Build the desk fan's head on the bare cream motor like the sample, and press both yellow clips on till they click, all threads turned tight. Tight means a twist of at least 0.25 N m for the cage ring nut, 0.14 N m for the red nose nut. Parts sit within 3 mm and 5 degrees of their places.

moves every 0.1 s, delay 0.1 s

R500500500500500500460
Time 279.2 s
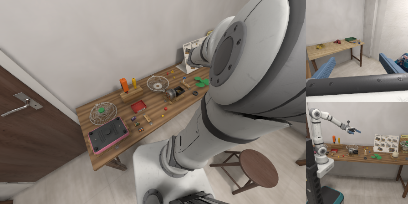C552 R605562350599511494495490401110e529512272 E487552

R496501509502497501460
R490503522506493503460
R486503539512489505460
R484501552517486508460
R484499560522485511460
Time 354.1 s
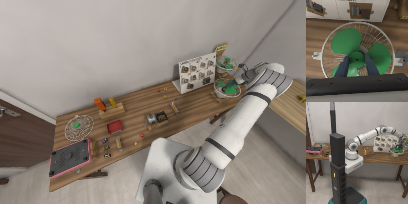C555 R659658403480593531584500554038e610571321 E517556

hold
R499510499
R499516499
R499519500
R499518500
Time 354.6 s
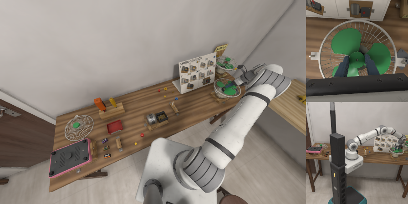C555 R659661403480593531584500554038e611572322 E517556

R499513500
hold
hold
R499504499
R499500499499500500514
hold
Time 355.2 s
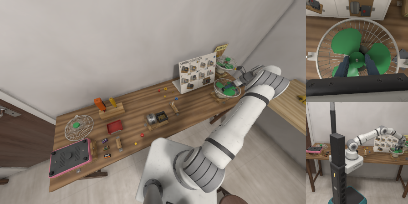C555 R659663403480593531584500554038e611574322 E517556

hold
hold
R500499500
hold
hold
R503487496
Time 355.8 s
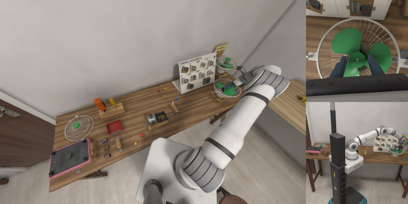C555 R659663403480593531584500554052e611573322 E517556

R504476492500500500493
R500471490501498499500
R489474491501494499500
R472475491500489497500
R456474488500484495500
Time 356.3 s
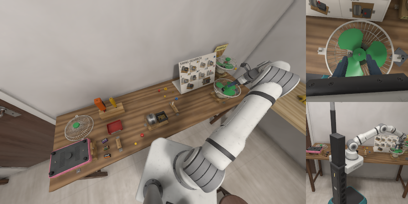C555 R658653400480593531582499557045e609565319 E517556

R443475486501479494500
R438479485502476494500
R436484484502473494500
R435487483502471493500
R434490482502468492500
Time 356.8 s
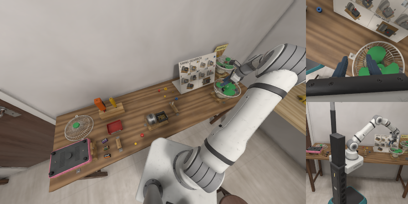C555 R630641392479594526555490583045e592543312 E517556

R434493482502466492500
R434495481502464493500
R434497480503462493500
R435499479503460493500
R436500478503459493500
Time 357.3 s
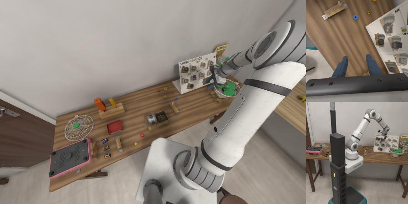C555 R596638383480596518495481598045e573528304 E517556

R437502478503458493500
R439503478504458493500
R440504477504458494500
R443505477503457495500
R445506476503457495500
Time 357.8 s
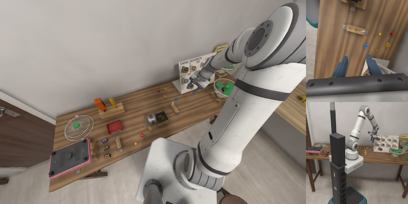C555 R564639371482598510428480566045e557521296 E517556

R446507476503457495500
R447508476503457496500
R449509475503457496500
R451510475503457496500
R451510473503457497500
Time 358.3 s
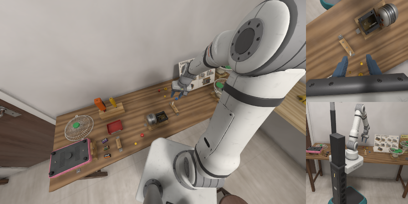C555 R537643358486599503401487495045e546518291 E517556

R452511472503457497500
R453512472502458497500
R454514471502458497500
R455515470502457498500
R456517467502457498500
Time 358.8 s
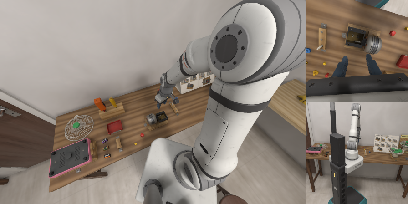C555 R512649344492600500432494427045e535518289 E517556

R457518466502457498500
R458521464502457498500
R460524462501457498500
R464529459501457498500
R468535459501458499500
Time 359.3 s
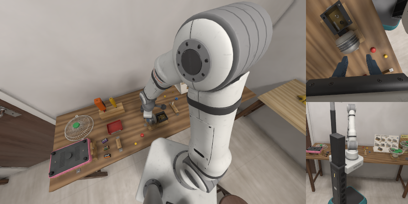C555 R491659326497600499503499400045e521520288 E517556

R476543464501462499500
R485547471501469499500
R493543484500480500500
R498534494500490500500
R500519499
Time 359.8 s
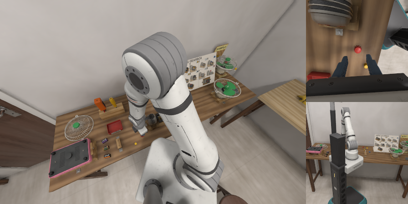C555 R480680309500600500559500419045e500532293 E517556

hold
R500500500
hold
hold
hold
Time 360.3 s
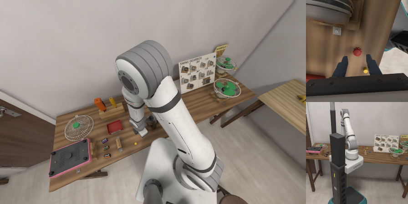C555 R480685309500600500561500421045e496535296 E517556

R500500500
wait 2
R500509500500490500500
R500517499500481500500
R500523499500483500500
R500524499500491500500
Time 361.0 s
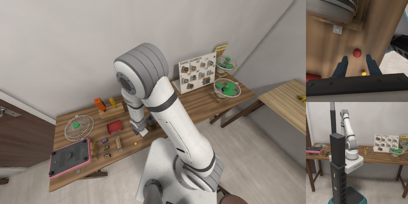C555 R480689309500600500571500430045e493538298 E517556

R500521499
R500516500500499500460
R500508500500500500460
R500503500500501500460
R500500500
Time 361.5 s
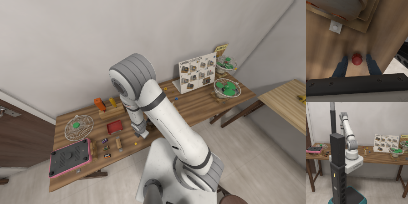C555 R480698309500600500577500436045e487546303 E517556

R500500500500500500465
hold
hold
hold
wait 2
R500483501
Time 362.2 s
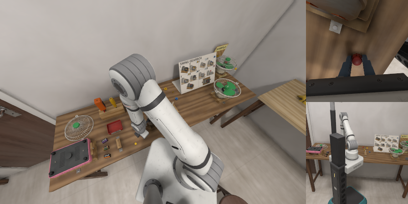C555 R480698309500600500576500435026e487546303 E517556

R500465502501499500500
R497449508501497500500
R496442514501496499500
R502440523500499499500
R513442529500503500500
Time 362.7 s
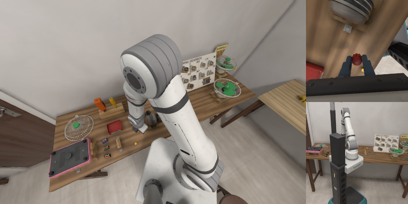C555 R479676313501600501579500438026e500532294 E517556

R527450534500507500500
R538459537499510500500
R547470537499510500500
R553477536500510500500
R557482535500509499500
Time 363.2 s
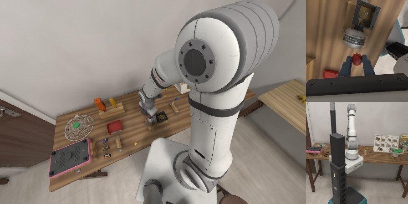C555 R496655330499600500570500428026e524519287 E517556

R560486534500509499500
R561490533500508499500
R562492531501507499500
R563493530501506499500
R563495530500506499500
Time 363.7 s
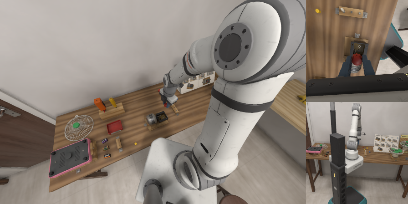C555 R526648347499600500559501419026e538517288 E517556

R564497530500505499500
R564498529500504499500
R565498527
R565499527500502499500
R565500528
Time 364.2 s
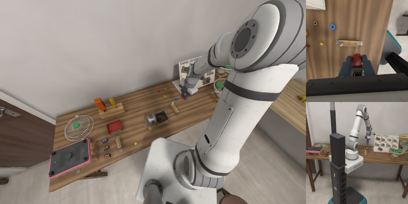C555 R558646362499600500553501415026e550520296 E517556

R565500527
R565501526500499499500
R565501526
R565501526500498499500
R565501526500497499500
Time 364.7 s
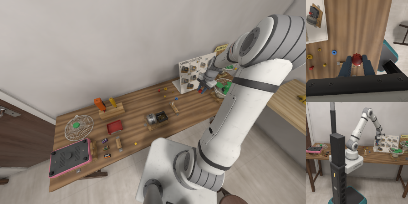C555 R591645375499600500553500415026e565527306 E517556

R565501525501497499500
R565501525501497499500
R565501525500497499500
R565500524500497499500
R564500524500497499500
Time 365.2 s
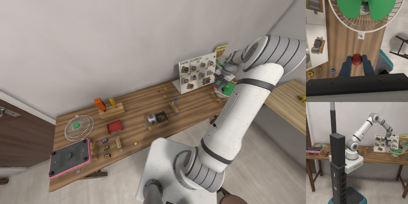C555 R624645389500600500558500419026e581540317 E517556

R563499524500497500500
R559500523
R552500521501498499500
R539501515
R527503511
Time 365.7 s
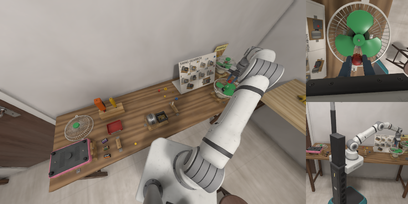C555 R653645400500600500562500421026e598564326 E517556

R515510506500499500500
R506515503
R501511501
hold
R500500500
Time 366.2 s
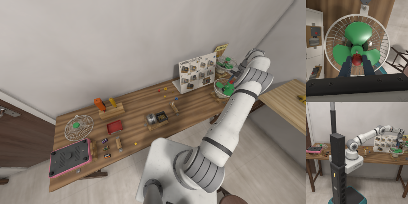C555 R659650402500600500562500422026e604575329 E517556

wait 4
R500500499
hold
hold
hold
R500509500
R500519500
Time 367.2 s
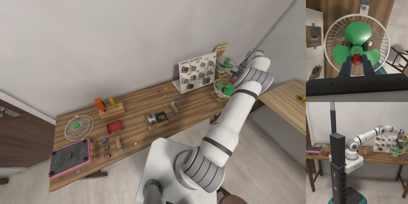C555 R659650402500600500562500422026e604575329 E517556

R500522500
R500518500
R500513500
R500511499
R500507500
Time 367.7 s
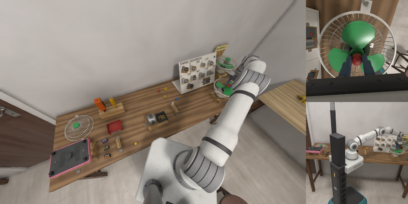C555 R659659402500600500562500422026e604579330 E517556

hold
hold
R500501500500523500500
R499501500500546500500
R499501500500557500500
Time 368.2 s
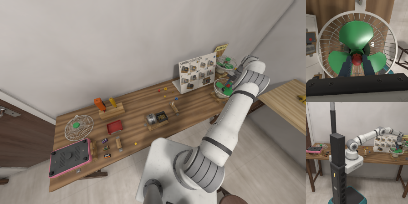C555 R659660402500600500545500411026e605579330 E517556

R499501500500558500500
R499501500500559500500
R499501500500559500500
R499501500500559500500
R499501500501559500500
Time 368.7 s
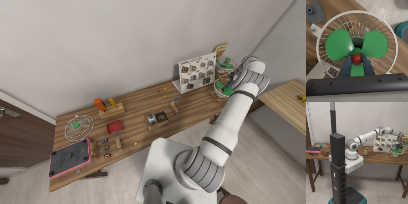C555 R659660402500600500447500415026e604580330 E517556

R499501500501558500500
R499501500500558500500
R499501500500559500500
R499501500500559500500
R499501500500559500500
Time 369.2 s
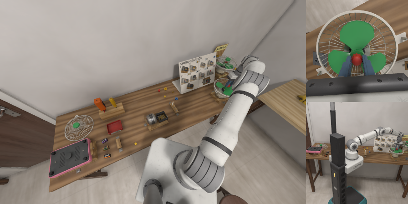C555 R659660403500600500400500503026e604580330 E517556

R499501500501558500500
R499501500501558500500
R499501500500559500500
R499501500500559500500
R499501500500559500500
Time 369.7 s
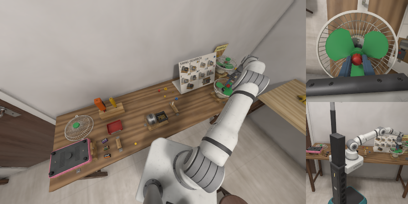C555 R659660402500600500451500587026e605580330 E517556

R499501500500558500500
R499501500501558500500
R499501500501559500500
R499501500501559500500
R499501500501559500500
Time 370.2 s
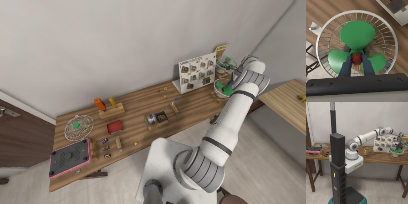C555 R659660402500600500550500586026e604580330 E517556

R499501500501558500500
R499501500501558500500
R499501500501559500500
R499501500500559500500
R499501500500555500500
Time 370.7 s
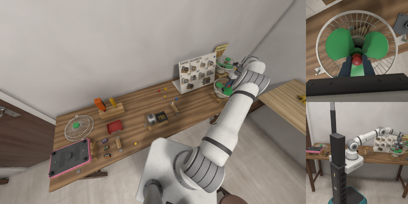C555 R659660402499600500600501501026e605579330 E517556

R500501500500536500500
hold
hold
hold
R500501500500500500512
hold
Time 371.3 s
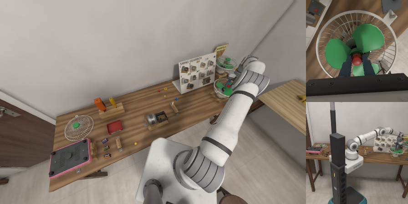C555 R659660402499600500592500460026e605580330 E517556

R500501500
hold
R500499500500487500500
R500499500500465500500
R500500500500447500500
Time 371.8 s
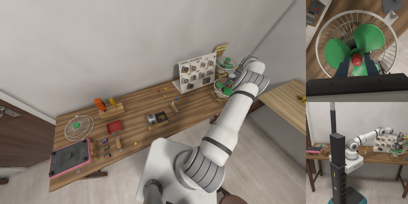C555 R659661402499600500594501466038e605580330 E517556

R500499500500441500500
R500499499500440500500
R500499499500440500500
R500500500500440500500
R500500500500441500500
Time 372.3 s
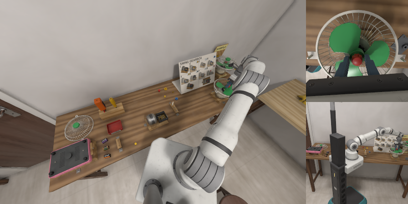C555 R659661402500600500579500561038e605579330 E517556

R499500500500441500500
R499499499500440500500
R500499499500440500500
R500499500500440500500
R500500500500440500500
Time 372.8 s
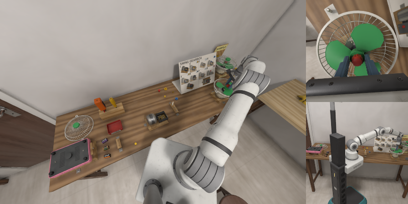C555 R659661402500600500486500599038e604579330 E517556

R500500500500440500500
R500499500499440500500
R500499500499441500500
R500500500500441500500
R500500499500440500500
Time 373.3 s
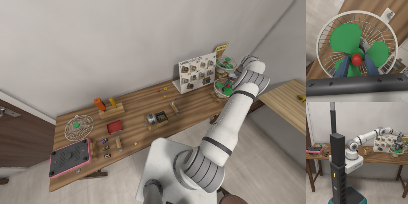C555 R659660402499600500407500536038e605580330 E517556

R500499499500440500500
R500499500500440500500
R500499500500440500500
R500500500500440500500
R500500500500440500500
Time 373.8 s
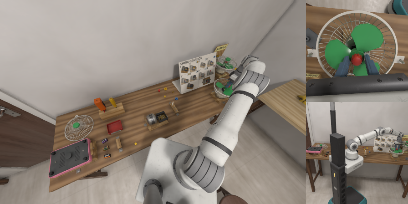C555 R659660402499600500423499436038e605580330 E517556

R500500500500440500500
R500499500500441500500
R500499500500441500500
R500499500501449500500
R500500500501464500500
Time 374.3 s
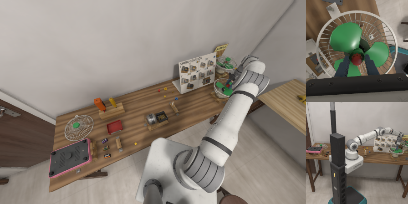C555 R659660402499600500518500402038e605580330 E517556

R500499499500481500462
R499500499500493500500
hold
R500500500500500500500
hold
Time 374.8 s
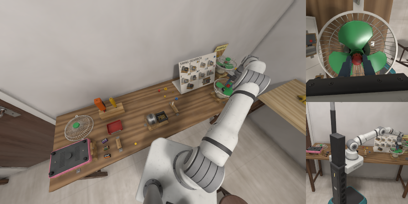C555 R659660402499600500551501414026e604579330 E517556

hold
R500500500500512500500
R500500500500533500500
R500500500500550500500
R500500500500556500500
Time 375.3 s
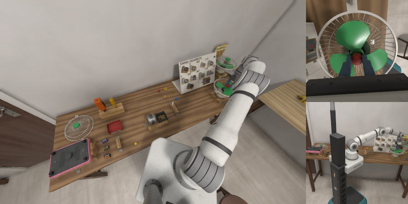C555 R659660402499600500532500405026e605579330 E517556

R500500499500557500500
R500500499500557500500
R500500499500557500500
R500500499500557500500
R500500499500557500500
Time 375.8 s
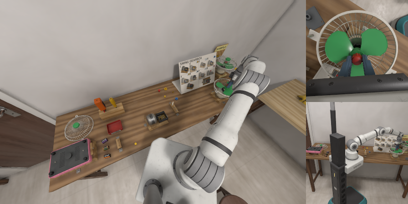C555 R659660402500600500438500422026e604579330 E517556

R500500499500557500500
R500500499500557500500
R500500499500557500500
R500500499500557500500
R499500499500557500500
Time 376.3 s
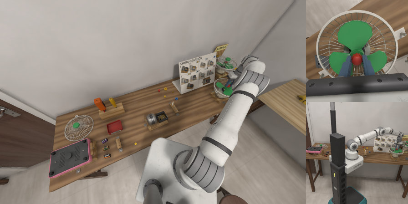C555 R659660402500600500401500512026e605580330 E517556

R499500499500556500500
R499500499500556500500
R499500499500557500500
R499500499500557500500
R499500499501557500500
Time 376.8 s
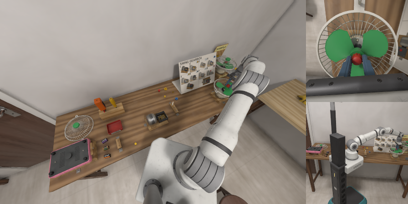C555 R659660402500600500457500590026e605580330 E517556

R499500499501557500500
R499500499500557500500
R499500500500557500500
R499500500500557500500
R499500500501557500500
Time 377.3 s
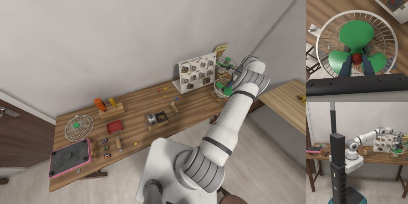C555 R659660402500600500553500585026e605580330 E517556

R499500500501557500500
R499500500500557500500
R499500500500556500500
R499500500500556500500
R499500500500545500500
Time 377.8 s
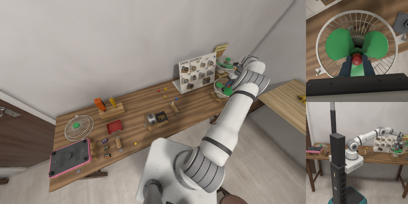C555 R659660402500600500600500500026e605579330 E517556

R500500500500524500500
hold
hold
R500500500500500500512
hold
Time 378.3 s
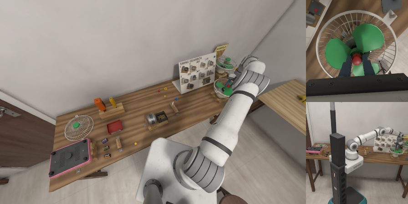C555 R659660402499600500592500460026e605580330 E517556

hold
hold
R500500500500496500500
R500500500500476500500
R500500500500455500500
